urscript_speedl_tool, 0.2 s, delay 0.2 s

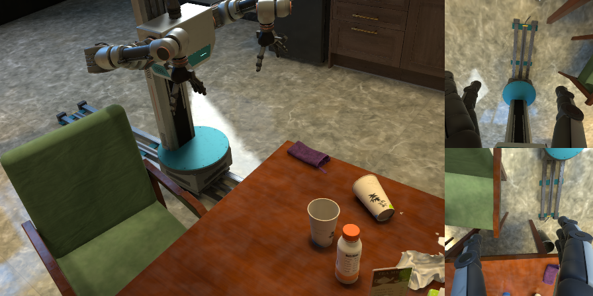R -226 834 1430, 0 100 0, 64 0 77, 126, tips 0 -75 145, 23 74 147, 0 74 147, -23 74 147. L 111 878 1767, 0 100 0, -64 0 -77, 126, tips 0 76 145, 23 -103 129, 0 -74 147, -23 -103 129. Base. Camera 1050, -6 60 80, 99 11 0

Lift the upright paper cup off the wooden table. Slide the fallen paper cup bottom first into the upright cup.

speedl(in_tool([0.000, 0.000, 0.000, 0.00, 0.00, 0.00]), a=5) # right
rq_move(0) # right
set_thumb([0.000, 0.000, 0.000]) # right
set_index([0.000, 0.000, 0.000]) # right
set_middle([0.000, 0.000, 0.000]) # right
set_ring([0.000, 0.000, 0.000]) # right
speedl(in_tool([0.000, 0.000, 0.000, 0.00, 0.00, 0.00]), a=5) # left
rq_move(0) # left
set_thumb([0.000, 0.000, 0.000]) # left
set_index([0.000, 0.000, 0.000]) # left
set_middle([0.000, 0.000, 0.000]) # left
set_ring([0.000, 0.000, 0.000]) # left
set_base([0.151, 0.000, -0.10])
